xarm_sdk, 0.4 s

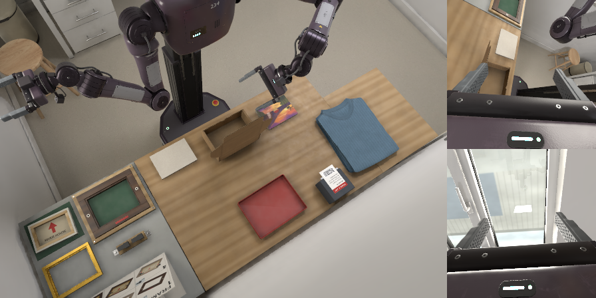R 108 -699 602, -4 -100 1, 100 -4 1, 110. L 402 29 447, -25 -72 -64, -90 -7 43, 110. Base. Camera 853 -415 1479, -29 22 -93, 53 85 4
right.set_servo_cartesian([107.9, -699.1, 602.3, 27.7, 89.1, -64.4])
right.set_gripper_position(850)
left.set_servo_cartesian([401.9, 29.2, 447.3, 146.1, -39.1, -62.6])
left.set_gripper_position(850)
base.move(0.0, 0.0, 0.0)

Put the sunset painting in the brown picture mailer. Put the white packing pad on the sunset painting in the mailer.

right.set_servo_cartesian([192.6, -681.4, 648.9, -69.1, 45.8, -151.0])
left.set_servo_cartesian([402.1, 29.3, 447.2, 146.1, -39.1, -62.6])
base.move(0.0, 0.1, 0.0)
